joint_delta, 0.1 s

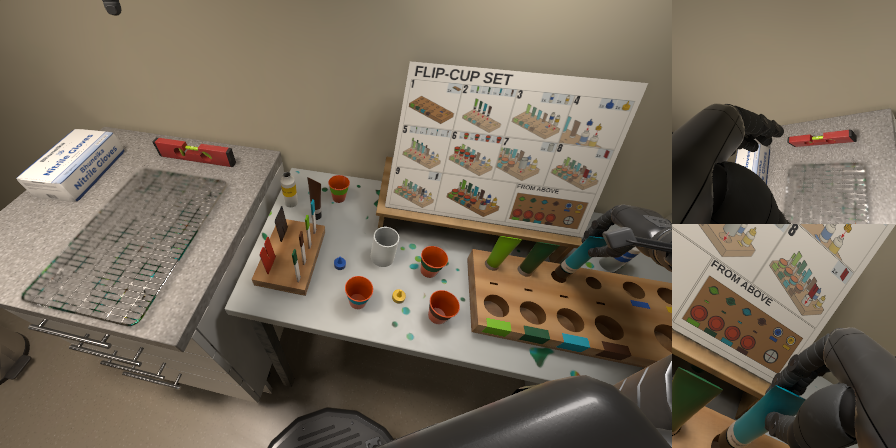R joints 85 128 -107 127 33 -35 65, 246 -577 157, 20 -11 -97, 81 -54 23, 7, tips 14 35 125, 23 55 126, 7 58 125, -10 42 56, -22 42 51. L joints 106 12 -54 62 56 -105 38, 581 91 514, 0 0 -100, -100 0 0, 96, tips 15 12 123, 21 -106 124, 4 -106 125, -13 -107 122, -28 -104 102. Torso joints 352. Base. Head -17 50. Camera 67 -25 619, 61 -19 -77, -29 -96 0

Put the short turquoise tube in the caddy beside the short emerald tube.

R492488514500526467511493t504523491i497488495m499490495r500500501l501500500 B500500500 E500500
